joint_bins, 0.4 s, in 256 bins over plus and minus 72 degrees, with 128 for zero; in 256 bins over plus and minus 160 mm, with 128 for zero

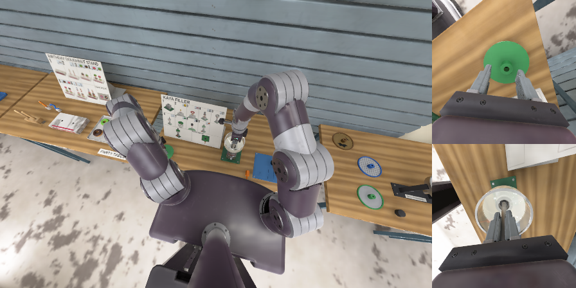R joints -29 37 17 104 1 22 118, 389 -3 984, 0 0 -100, 100 0 0, 11. L joints 47 44 55 69 1 11 -87, 301 442 823, 0 0 -100, 63 78 0, 54. Torso joints 831. Base. Camera 4 17 1686, 43 10 -90, 23 -97 0

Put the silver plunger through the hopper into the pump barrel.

128 129 128 127 128 127 128 0 128 128 128 128 128 128 128 145 128 128 128 128
